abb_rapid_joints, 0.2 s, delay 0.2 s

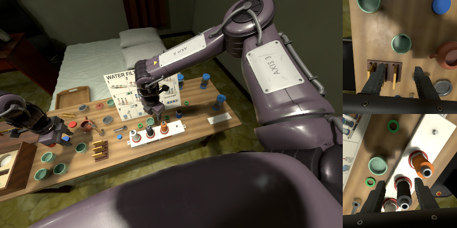R joints 107 13 -123 95 -59 14 48, 470 -44 941, 0 0 -100, -84 -54 0, 47. L joints 107 62 -126 94 -68 6 31, 476 383 932, 0 0 -100, 100 0 0, 47. Torso joints 785. Base. Camera 122 -19 1482, 51 -17 -84, -31 -95 0
T_ROB_R: MoveAbsJ [106.8,13.1,-123.3,95.2,-59.4,13.5,48.4], vmax, fine, tool0;
T_ROB_R: g_MoveTo 47.5;
T_ROB_L: MoveAbsJ [106.9,61.7,-126.2,93.7,-68.2,6.4,30.8], vmax, fine, tool0;
T_ROB_L: g_MoveTo 47.3;
Set_torso [784.6];
Set_base [0.0,0.0,0.0];

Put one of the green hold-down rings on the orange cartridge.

T_ROB_R: MoveAbsJ [99.3,17.3,-127.0,84.3,-56.6,11.9,25.7], vmax, fine, tool0;
T_ROB_R: g_MoveTo 50.5;
T_ROB_L: MoveAbsJ [106.8,61.8,-126.2,93.7,-68.1,6.4,30.8], vmax, fine, tool0;
Set_base [-0.1,0.0,0.0];
